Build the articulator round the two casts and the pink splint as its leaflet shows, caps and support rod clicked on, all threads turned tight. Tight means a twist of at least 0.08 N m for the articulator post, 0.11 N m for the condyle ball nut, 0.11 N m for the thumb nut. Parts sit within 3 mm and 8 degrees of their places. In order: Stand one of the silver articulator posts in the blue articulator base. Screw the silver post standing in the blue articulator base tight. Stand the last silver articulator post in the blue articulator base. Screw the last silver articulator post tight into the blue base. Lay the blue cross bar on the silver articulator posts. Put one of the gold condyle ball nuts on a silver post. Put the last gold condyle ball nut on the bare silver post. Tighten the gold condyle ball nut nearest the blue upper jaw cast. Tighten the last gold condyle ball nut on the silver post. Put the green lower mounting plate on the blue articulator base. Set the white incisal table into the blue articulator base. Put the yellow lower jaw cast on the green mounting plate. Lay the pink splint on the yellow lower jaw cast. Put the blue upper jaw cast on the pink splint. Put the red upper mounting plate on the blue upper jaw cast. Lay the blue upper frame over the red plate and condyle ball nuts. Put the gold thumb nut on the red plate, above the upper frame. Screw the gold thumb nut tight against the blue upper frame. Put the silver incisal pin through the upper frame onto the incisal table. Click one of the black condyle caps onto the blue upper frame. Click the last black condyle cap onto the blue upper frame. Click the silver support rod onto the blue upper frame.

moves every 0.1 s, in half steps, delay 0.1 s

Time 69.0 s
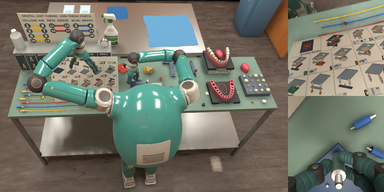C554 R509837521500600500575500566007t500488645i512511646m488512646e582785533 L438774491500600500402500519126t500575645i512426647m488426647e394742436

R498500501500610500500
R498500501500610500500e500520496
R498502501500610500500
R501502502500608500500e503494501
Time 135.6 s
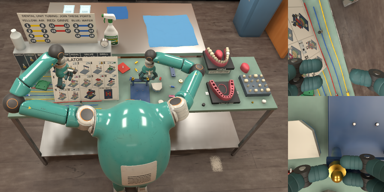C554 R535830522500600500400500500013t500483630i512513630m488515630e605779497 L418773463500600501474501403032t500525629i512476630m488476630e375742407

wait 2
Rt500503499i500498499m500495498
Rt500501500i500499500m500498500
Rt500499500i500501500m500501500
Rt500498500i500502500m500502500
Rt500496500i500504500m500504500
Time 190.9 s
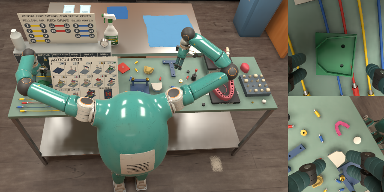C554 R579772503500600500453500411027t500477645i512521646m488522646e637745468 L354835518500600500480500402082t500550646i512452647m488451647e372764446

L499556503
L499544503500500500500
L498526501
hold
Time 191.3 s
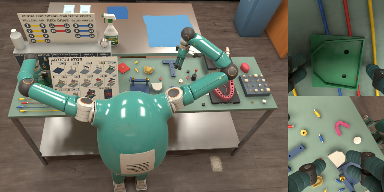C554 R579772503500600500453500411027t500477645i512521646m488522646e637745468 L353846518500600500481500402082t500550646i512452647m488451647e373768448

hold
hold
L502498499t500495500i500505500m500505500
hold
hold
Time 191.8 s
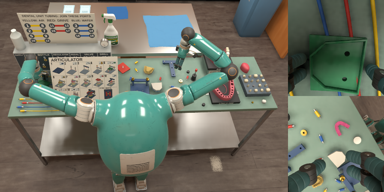C554 R579772503500600500453500411027t500477645i512521646m488522646e637745468 L354846518500600500481500402076t500547646i512454647m488454647e373768448

Li500505500m500505500
Lt500499500i500505500m500505500
Lt500503500i500501500m500501500
Lt500496500i500504500m500504500
L500498500t500488499i500508499m500508499
L500488500t500483498i500512498m500512498
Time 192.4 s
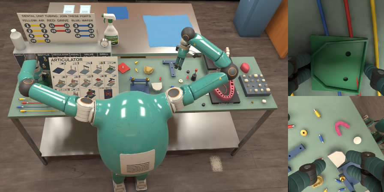C554 R579772503500600500453500411027t500477645i512521646m488522646e637745468 L354846518500600500481500402070t500546646i512459647m488459647e373768448

L500478500i500512498
L500472500t500482497i500515498m500515498
L502474499
L499484498
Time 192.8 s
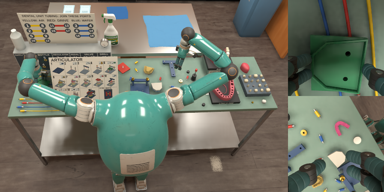C554 R579772503500600500453500411027t500477645i512521646m488522646e637745468 L354841518500600500481500402067t500544645i512460646m488460646e373765447

L500494500t500483498
hold
Lt500485499i500513499m500513499
L502496496500502500500
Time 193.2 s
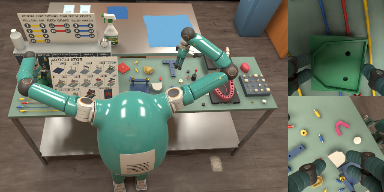C554 R579772503500600500453500411027t500477645i512521646m488522646e637745468 L354840518500600500481500402067t500544645i512460646m488460646e372765447

L507478475500514500500m500512499
L513456451500530500500t500484498m500513499
L520434426500544500500
L526424412500552500500t500483498
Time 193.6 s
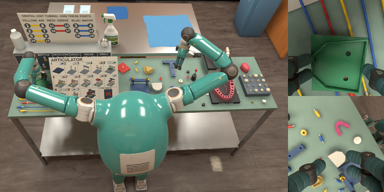C554 R579772503500600500453500411027t500477645i512521646m488522646e637745468 L357829506499600500457500410067t500545645i512461647m488460647e370759436

L528418408500556500500
L527422411497554499500
L523436427497544499500
L516454447499532498500
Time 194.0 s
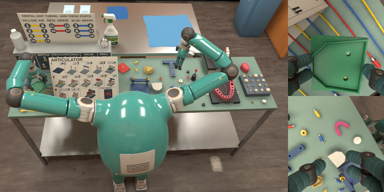C554 R579772503500600500453500411027t500477645i512521646m488522646e637745468 L361816490499600500430499428067t500544645i512460647m488460647e372748416

L507476473499518498500
hold
L500500500
hold
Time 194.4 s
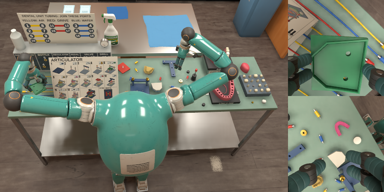C554 R579773503500600500453500411027t500477645i512521646m488522646e637745468 L362813487500600500425500434067t500544645i512460647m488460647e373746412

B499500500
B491497500
B478493500
B464489500
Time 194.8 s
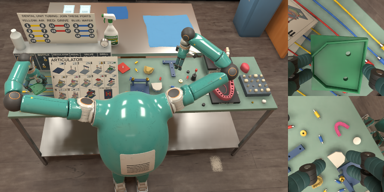C554 R580773501501600499453499411027t500477645i512521646m488522646e639745465 L364813484500600499425500434067t500544645i512460647m488460647e374747409

B453486500
B446484500
B447484500
B453485500
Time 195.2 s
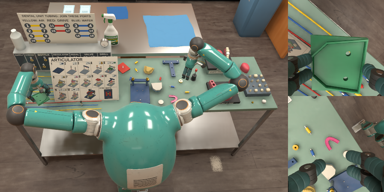C554 R591772479500600500453500411027t500477645i512521646m488522646e648745444 L374812462500600500425500434067t500544645i512460647m488460647e384747388

B464489500
B478493500
B492497500
hold
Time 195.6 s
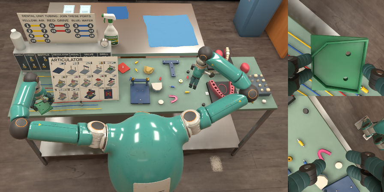C554 R596772468500600500453500411027t500477645i512521646m488522646e654745434 L380812451499600500425500434067t500544645i512460647m488460647e390746378

hold
hold
hold
hold
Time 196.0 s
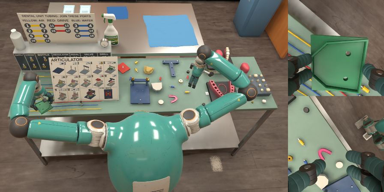C554 R596772469500600500453500411027t500477645i512521646m488522646e653745434 L379812453500600500425500434067t500544645i512460647m488460647e389747379

hold
hold
hold
hold
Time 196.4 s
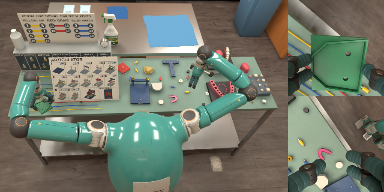C554 R596773469500600500453500411027t500477645i512521646m488522646e653745434 L379813453500600500425500434067t500544645i512460647m488460647e389747378

L532500504500514500500
L566500511500528500500
L596500514500542500500
L616500517500550500500
